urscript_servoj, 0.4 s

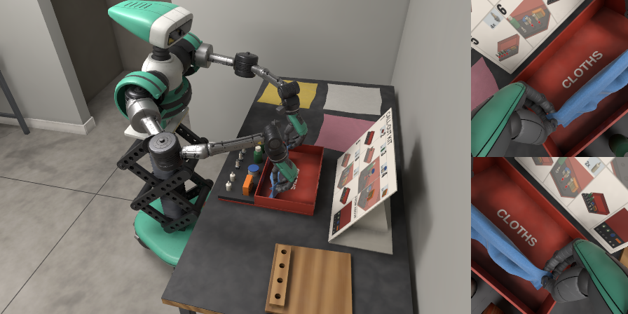R joints 87 54 -73 77 84 -83 15, 568 -309 85, -42 2 -91, 90 16 -41, 0, tips 16 44 122, 21 58 125, 4 55 124, -12 51 121, -27 53 109. L joints 90 1 -76 56 70 -84 44, 570 -83 83, -41 -1 -91, -90 18 40, 0, tips 16 -44 122, 22 -59 126, 4 -55 124, -13 -51 122, -28 -54 109. Torso joints 233. Base. Camera 722 -1254 975, -23 74 -63, 96 26 -5
servoj([1.5214, 0.9378, -1.2828, 1.3465, 1.4589, -1.4402, 0.2594]) # right
rq_move(255) # right
set_thumb([0.016, 0.044, 0.122]) # right
set_index([0.021, 0.058, 0.125]) # right
set_middle([0.004, 0.055, 0.124]) # right
set_ring([-0.012, 0.051, 0.121]) # right
set_little([-0.027, 0.053, 0.109]) # right
servoj([1.5763, 0.0127, -1.3260, 0.9707, 1.2248, -1.4725, 0.7674]) # left
rq_move(255) # left
set_thumb([0.016, -0.044, 0.122]) # left
set_index([0.022, -0.059, 0.126]) # left
set_middle([0.004, -0.055, 0.124]) # left
set_ring([-0.013, -0.051, 0.122]) # left
set_little([-0.028, -0.054, 0.109]) # left
set_torso([0.233])
set_base([0.000, 0.000, 0.0000])

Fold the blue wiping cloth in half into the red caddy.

servoj([1.5178, 0.9012, -1.3067, 1.2727, 1.4604, -1.3377, 0.1800]) # right
set_thumb([0.018, 0.058, 0.116]) # right
set_index([0.020, 0.047, 0.121]) # right
set_middle([0.004, 0.052, 0.123]) # right
servoj([1.5647, -0.0167, -1.3338, 0.8871, 1.1867, -1.3784, 0.6876]) # left
set_thumb([0.017, -0.060, 0.116]) # left
set_index([0.020, -0.046, 0.121]) # left
set_middle([0.004, -0.053, 0.123]) # left
set_base([0.000, 0.000, -0.0001])
